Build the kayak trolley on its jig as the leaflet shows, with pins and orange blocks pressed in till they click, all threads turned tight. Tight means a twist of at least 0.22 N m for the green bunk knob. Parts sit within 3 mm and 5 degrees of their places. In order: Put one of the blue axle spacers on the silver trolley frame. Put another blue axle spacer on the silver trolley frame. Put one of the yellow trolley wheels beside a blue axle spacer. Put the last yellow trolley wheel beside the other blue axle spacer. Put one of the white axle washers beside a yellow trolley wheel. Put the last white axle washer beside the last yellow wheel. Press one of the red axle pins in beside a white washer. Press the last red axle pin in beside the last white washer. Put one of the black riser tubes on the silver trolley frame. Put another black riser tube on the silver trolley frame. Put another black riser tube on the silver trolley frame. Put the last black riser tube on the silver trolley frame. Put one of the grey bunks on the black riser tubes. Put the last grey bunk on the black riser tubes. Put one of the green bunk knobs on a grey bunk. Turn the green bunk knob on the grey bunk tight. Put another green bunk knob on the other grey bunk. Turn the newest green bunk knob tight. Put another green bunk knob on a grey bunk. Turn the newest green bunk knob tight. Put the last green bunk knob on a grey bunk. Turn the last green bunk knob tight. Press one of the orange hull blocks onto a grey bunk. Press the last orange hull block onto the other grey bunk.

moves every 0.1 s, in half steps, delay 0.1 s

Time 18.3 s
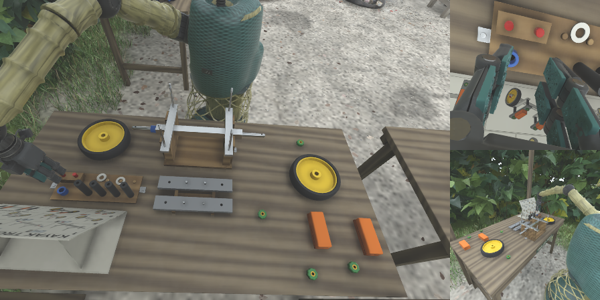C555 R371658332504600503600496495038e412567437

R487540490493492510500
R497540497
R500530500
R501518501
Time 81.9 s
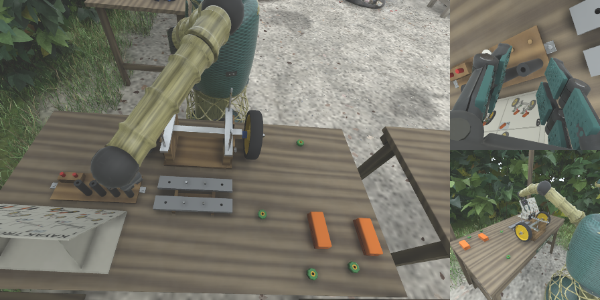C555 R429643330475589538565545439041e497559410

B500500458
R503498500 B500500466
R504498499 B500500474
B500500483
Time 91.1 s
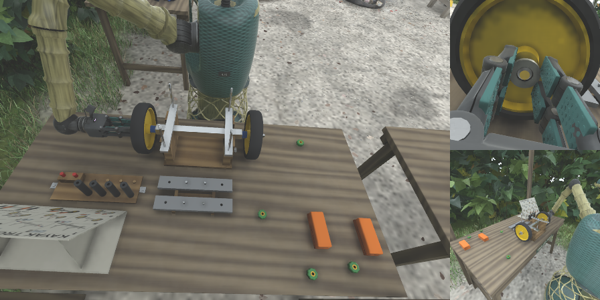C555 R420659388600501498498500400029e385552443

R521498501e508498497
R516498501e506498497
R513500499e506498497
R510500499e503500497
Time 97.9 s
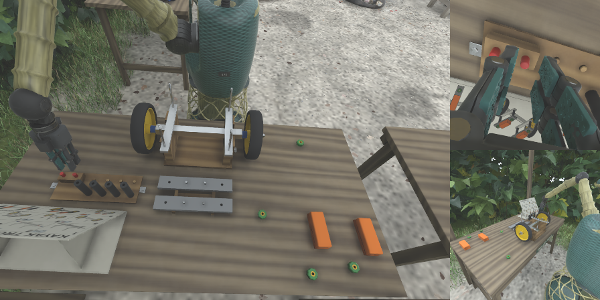C555 R377661348499598480600501498027e387538460

Re438536523
Re436540524
Re435544523
Re435548520
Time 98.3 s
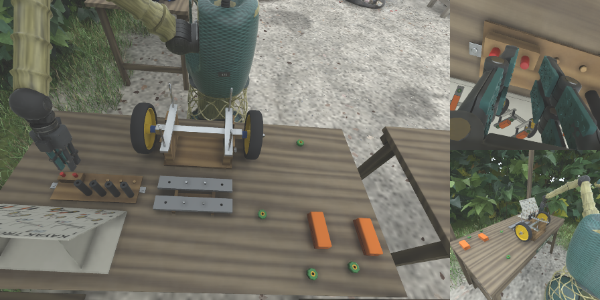C555 R377661348499598480600501498027e373547465

Re436552518
R503500500e438558517
R501500501e441562517
Re442566516
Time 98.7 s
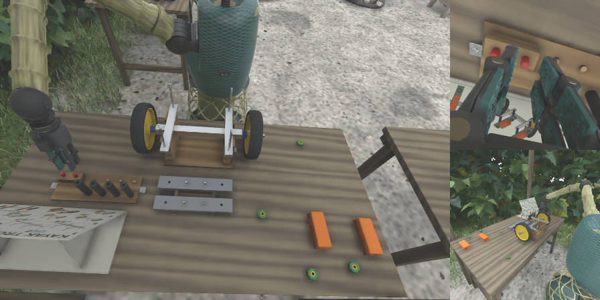C555 R378661348499598480600501498027e360559469

Re443568514
Re448572510
Re456566507
R500498500
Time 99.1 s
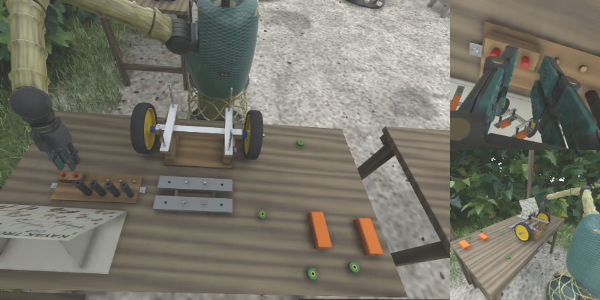C555 R377661348499598480600500498027e349574472

hold
hold
R504500501
R503504500e496508499
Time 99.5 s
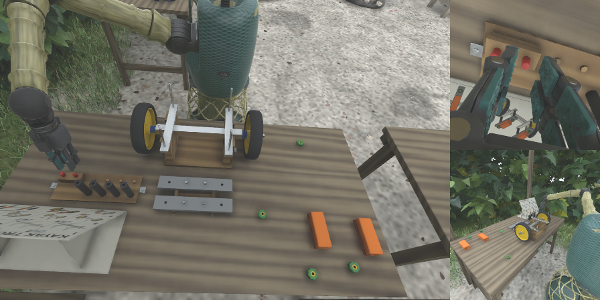C555 R378661348499598480600501498027e348575472

R503512500
R506522500
R507530499500498500500
R506534500
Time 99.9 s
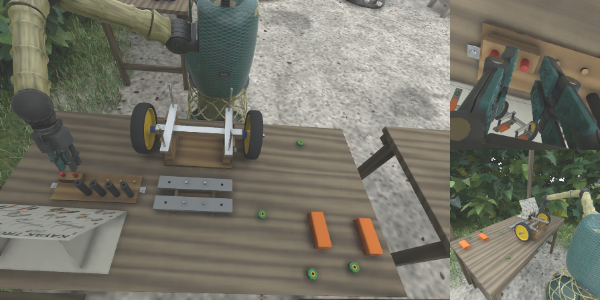C555 R378666348499598480600500499027e348576471

R504534501
R501530501
R501522501e496512496
R501514501
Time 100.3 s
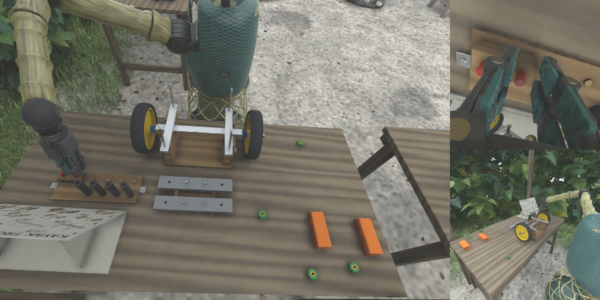C555 R378672348499598480600500499027e348578469

R501510501
hold
hold
R501498501500500500473
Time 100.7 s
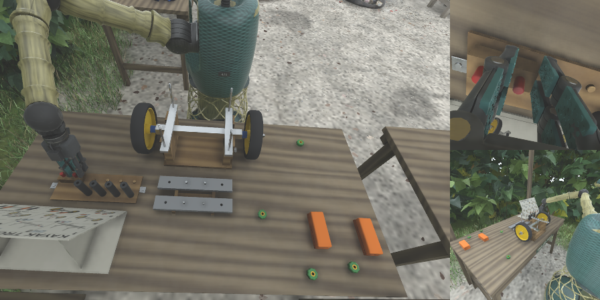C555 R379674348499598480600500499027e347579469

hold
hold
R503498500
hold
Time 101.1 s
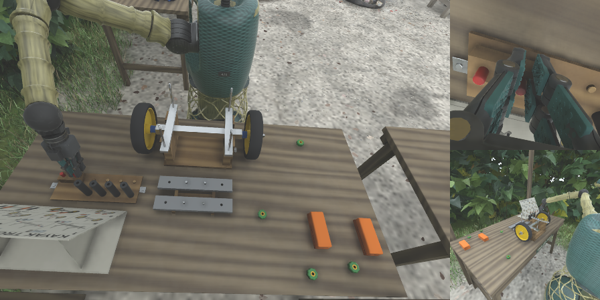C555 R378674348499598480600500499012e347579469

hold
R503492500
R503484500
R503470500
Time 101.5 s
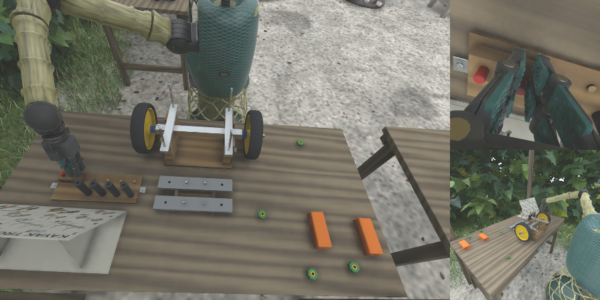C555 R378673348499598480600500499011e348578469

R506458500
R514448500500504500500e507482507
R527440501500506500500e513476504
R544432501503510500500e524462499
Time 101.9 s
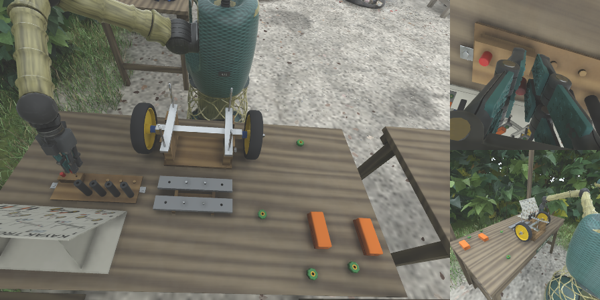C555 R381662348499598480600500496011e349574471

R561426499503516500500e535448490
R579422497501520499500e548436483
R593418497501522499500e558430482
R600414498501524499500e566430479
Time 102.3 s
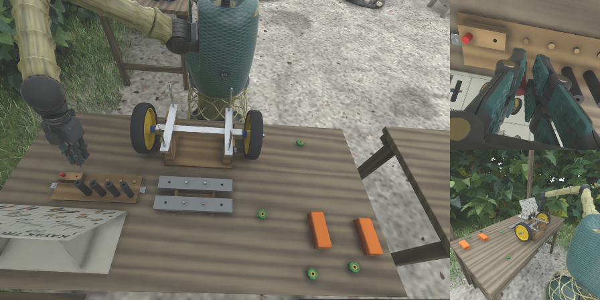C555 R397646347497598482598500482011e359561468

R603414498503526500500e571432480
R602414497503526497500
R602416497503524497500
R603420498501524499500e581440482
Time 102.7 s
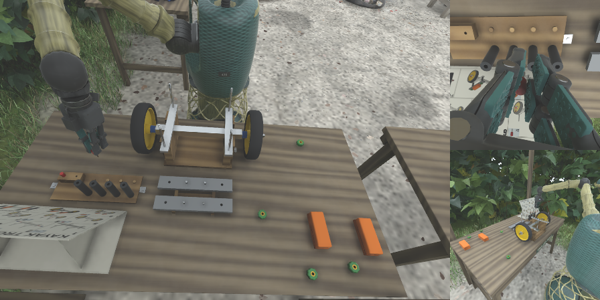C555 R419627346494599484593500463011e376546463

R607424500501524499500e579444483
R606434507501526499500e581448487
R609446515501528499500e582450491
R615460524500528500500e583452496
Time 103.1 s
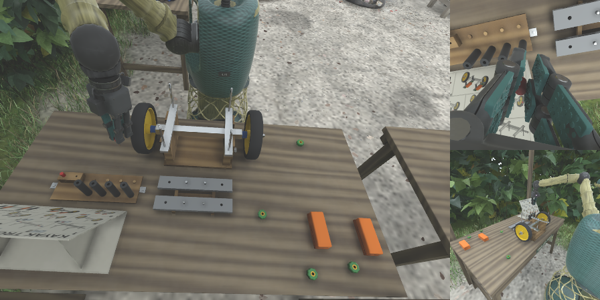C555 R443613347492599487584500446011e394534460

R617472530500528500500e586452498
R619486537500530500500e591456503
R622494542500530500500e593460506
R622498545500530500500e596462506
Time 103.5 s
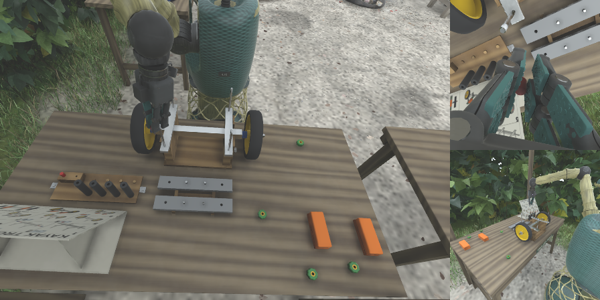C555 R469609354488599488570500428011e414524461

R620500547500530500500e598466507
R623500547500530500500e602470508
R623498547500530500500e605474508
R625498545500530500500e606480510
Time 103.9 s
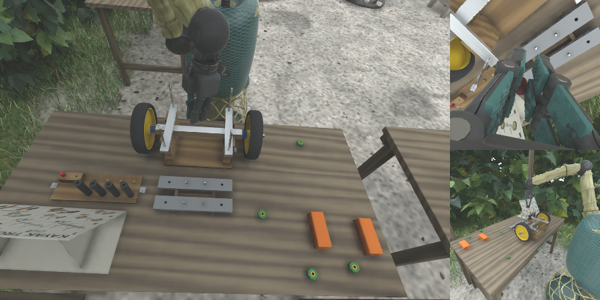C555 R496609364485598491551500414011e437517462

R625500545500530500500e607486511
R625500545499532501500e609490513
R623498547499532501500e607494514
R623498547500530500500e606498515
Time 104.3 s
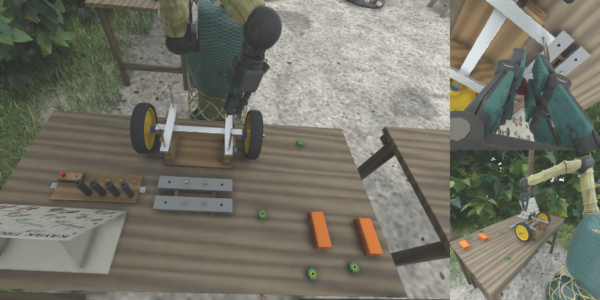C555 R527608375481598495526500404011e461514465

R620502544500528500500e603504515
R613506542500528500500e596510514
R603512538500526500500e571516497
R585522531500520500500e544518479
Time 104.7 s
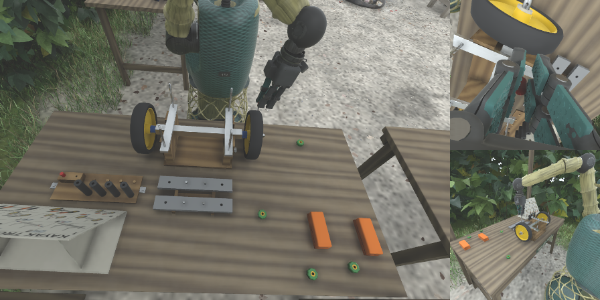C555 R551610383480598498506499400011e482516467

R562534523500516500500e537516480
R542546514501512499500
R527556510501506499500
R510564504499502499500
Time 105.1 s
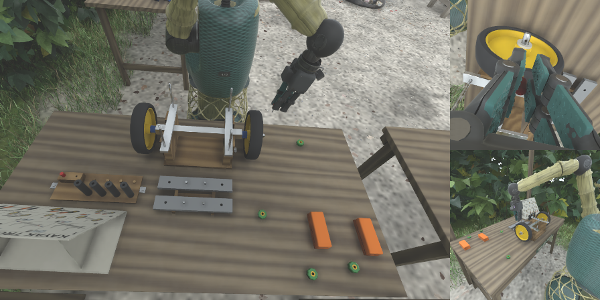C555 R559620386479598500499500400011e490519463

R500566500e514512486
R496562501e508512480
R494556500500500500500
R492550500
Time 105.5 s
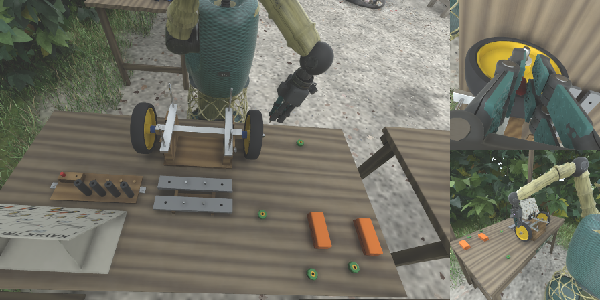C555 R558635386480598500499500400011e493522460

R489544500
R486538500
R489532500
R493520501e496504490
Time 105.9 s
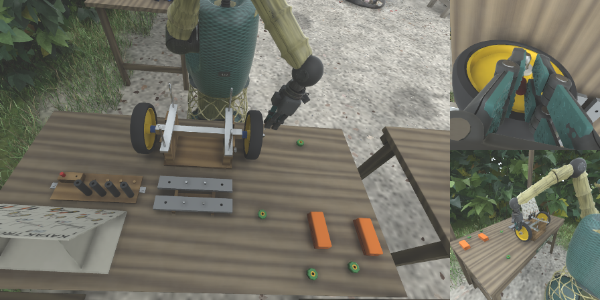C555 R556642386480598500499500400011e494523458

R496512501
hold
R500500500
hold
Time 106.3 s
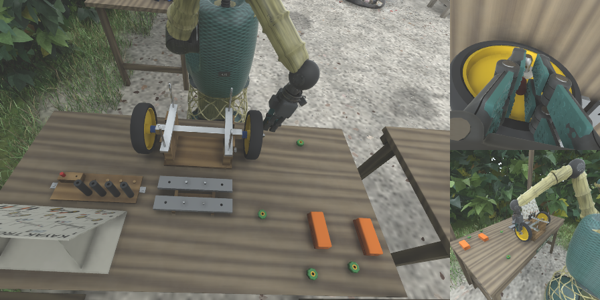C555 R556644386480598500499500400011e493524457

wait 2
R500500500
R500502500
R500506497
R499508496500502500500
R497510497
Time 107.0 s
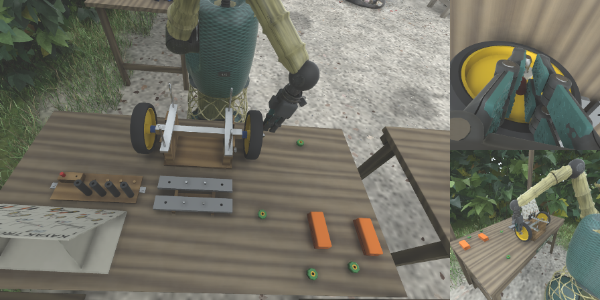C555 R555645385480598500498500400011e494524457

R499510499
R499510499
R500510500
R500512500
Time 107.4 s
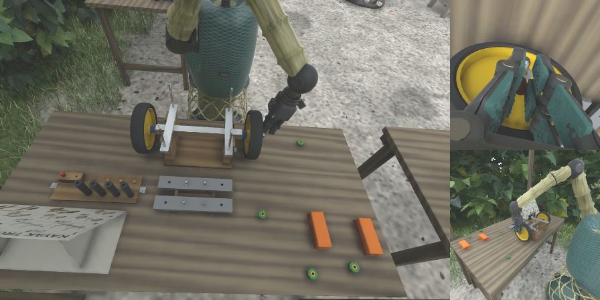C555 R555647385480598500498500400011e495525456

R500512500
R500512500
R500512500
R500514500
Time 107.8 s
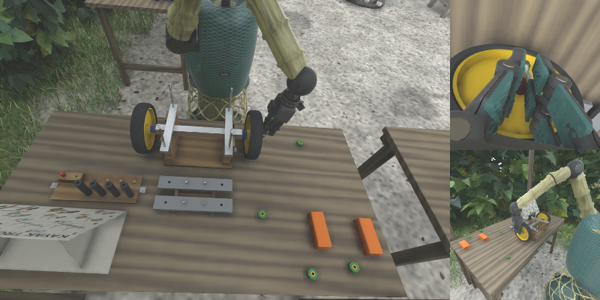C555 R555649385480598500498499400011e496525455

R499518499
R500516500
R500516500
R499520499
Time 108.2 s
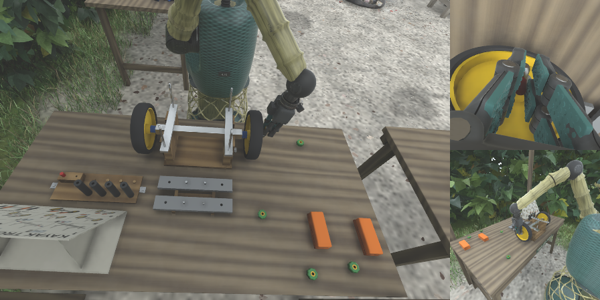C555 R555651385479598500498499400011e497526455

R499522499
R499524499
R499526499
Re493506487
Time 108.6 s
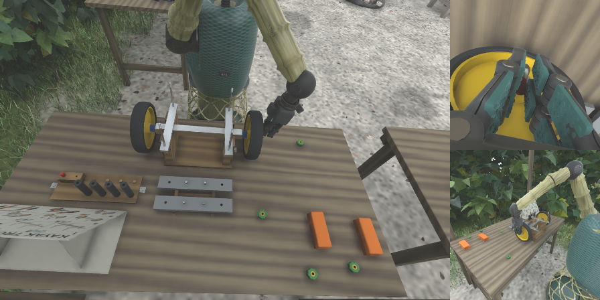C555 R555652385479598500498500400011e498527455

R500518500
R500502497500500500500
R499500499
hold
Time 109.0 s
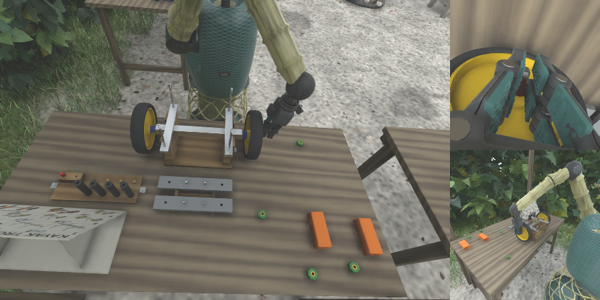C555 R555653385479598500498500400011e497527454

hold
R500500500
R500502500500500500500
hold
R500500500500500497500
hold
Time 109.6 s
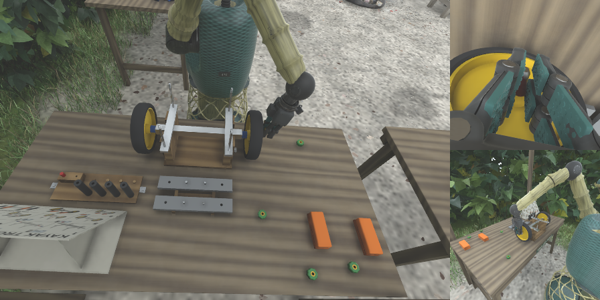C555 R555653385479598500498500400011e496527454

hold
R500498500
R500496500
hold
R500494500
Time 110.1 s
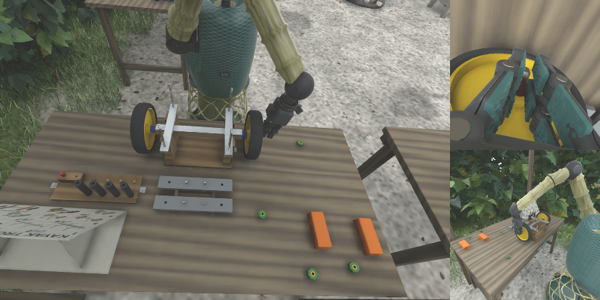C555 R555653385480598500498500400011e496527454

R500494500500500500500
hold
hold
R500500500500500500500
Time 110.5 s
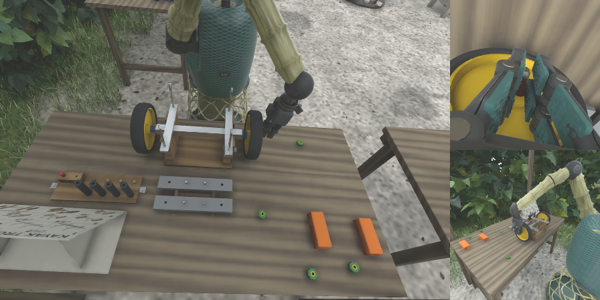C555 R555652385481598500498500400011e495526454

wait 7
R500500500500500500516
hold
hold
hold
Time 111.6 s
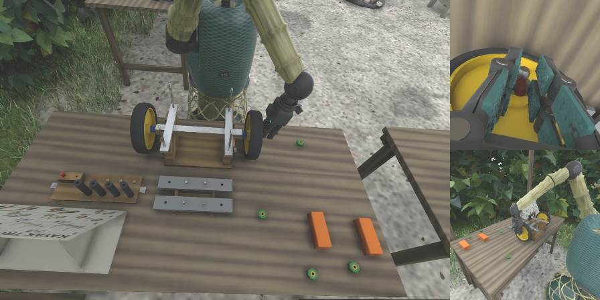C555 R555653385481598500498500400028e496527454

hold
hold
R504492501
R508484503
R516474501
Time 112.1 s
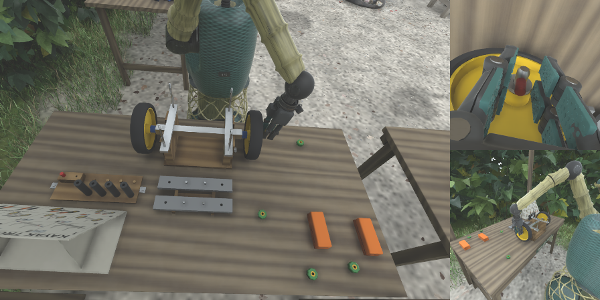C555 R556651385481598500498500400028e496526454

R523466500
R525456500
R523446500e496492513
R517430500e486488514
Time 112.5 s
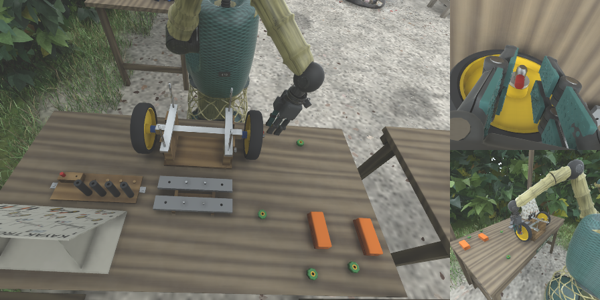C555 R561641385481598500498500400028e496525457

R511418500e482484518
R504408501e477480523
R494406500501498499500
R477414494501494499500
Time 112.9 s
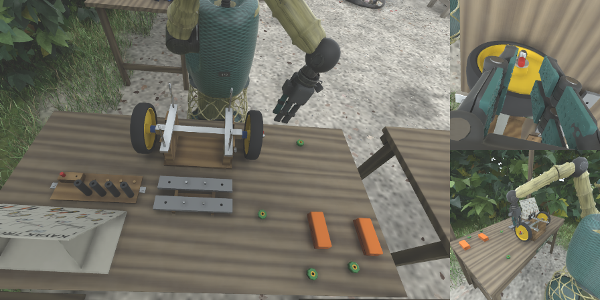C555 R561620385482598500499500400028e491521462

R459428490500492500500
R439446487500486500500e436480507
R419458485501482499500e418480500
R397476479501478499500e405484499
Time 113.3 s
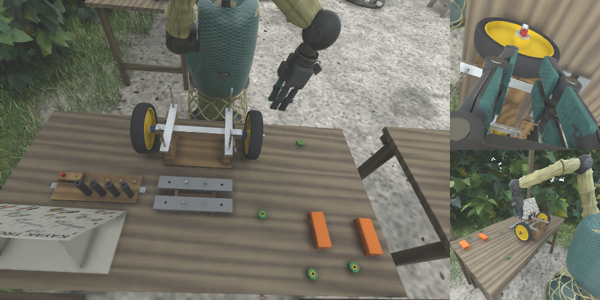C555 R549609383482598499508500400028e478516464

R383490476500474500500e395488497
R377496473500470500500e390492497
R373498472500470500500e385496499
R371500473501470499500e384502500
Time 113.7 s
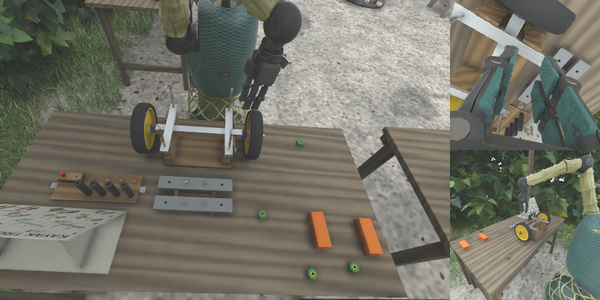C555 R522608377484599495529500404028e453514464

R373500475501470499500e383508502
R373500475500470500500e384514503
R371500473500470500500e385520504
R373500472500470500500e387526506
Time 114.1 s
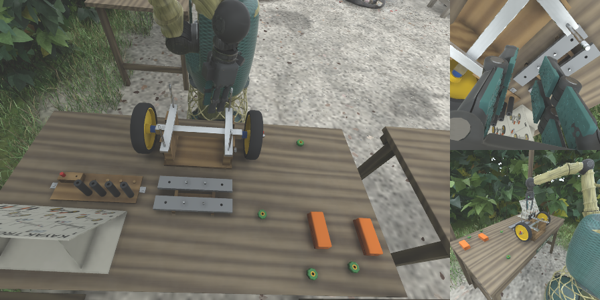C555 R494608372487599492551500414028e427517465

R373498472500472500500e387530509
R371498473500472500500e388534510
R373498475500470500500e391540513
R374500473500470500500e397546513
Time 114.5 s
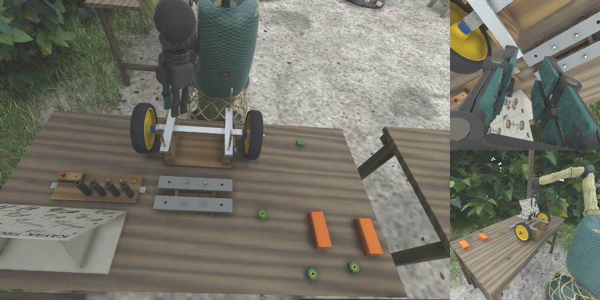C555 R466608367490599490569499427028e402525468

R374504473499470501500e401550514
R374510473499472501500e407552514
R377518473499472501500e412554511
R380530473499472501500e419558510
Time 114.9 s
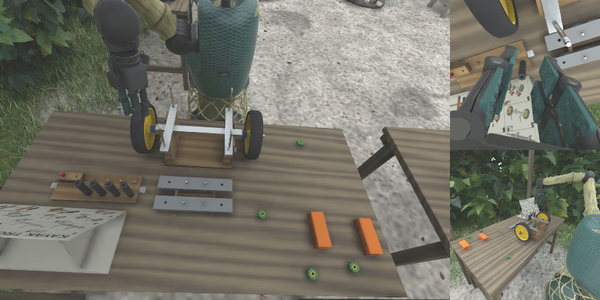C555 R435612361494599487585499447028e381537471

R384540475499474501500e424562509
R385550476499474501500e428564507
R387558475497474503500e432566509
R388564476497474503500e435568509
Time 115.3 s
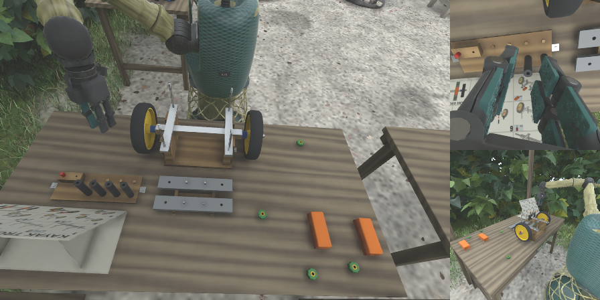C555 R413622357496599485593499462028e364552473

R390564477497476503500e439570507
R390564477497476503500e443568509
R391566476497476503500e449568509
R397564476497476503500e456566507
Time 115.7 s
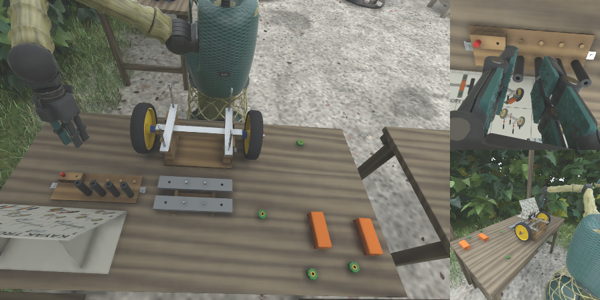C555 R386638352498599483599499483028e351567475

R405560479497478503500e463560506
R421556483497482503500e470552504
R436554487497486503500e476544501
R456550490497490503500
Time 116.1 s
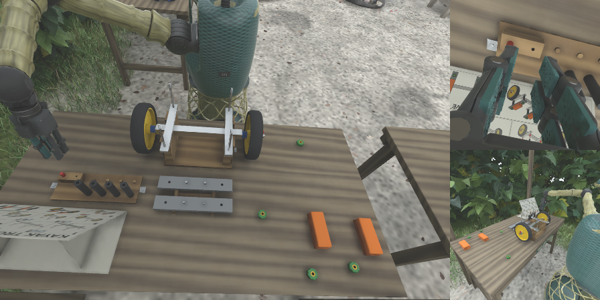C555 R369651349500598482600500496028e344580476

R473544493499494501500
R487538496
R497532500
R501522501
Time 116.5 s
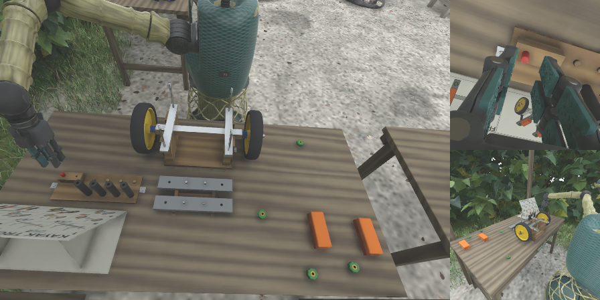C555 R366659348500598481600500498028e343583475

R501512501
R503504500
hold
hold
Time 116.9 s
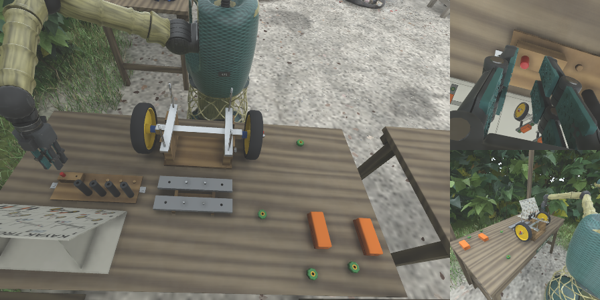C555 R367661348499598481600500498028e343583475

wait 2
R500504500
R500512500e494512500
R503524500
R503534500499500501500
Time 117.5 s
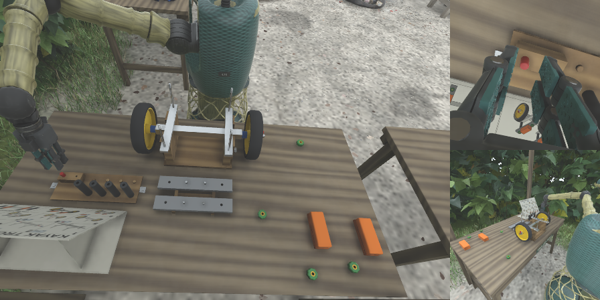C555 R367663348499598481600500498028e342585475

R501536499
R503534500497500500500
R501530501
R501524501
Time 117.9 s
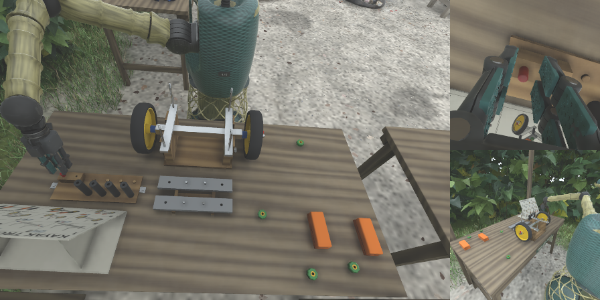C555 R367671348499598480600501498028e342587474

R500514500
R501508501
hold
hold
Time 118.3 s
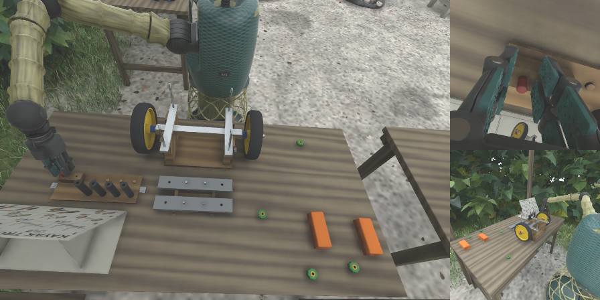C555 R367674348499598480600501498028e342587473

R501498499500500500473
Re499506499
hold
hold
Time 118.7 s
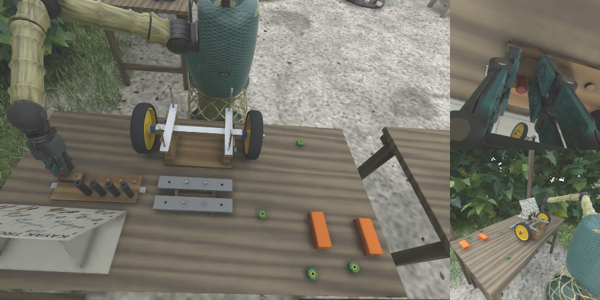C555 R367674348499598480600501498012e341588473

hold
hold
R501494501
R501484501
R501470501
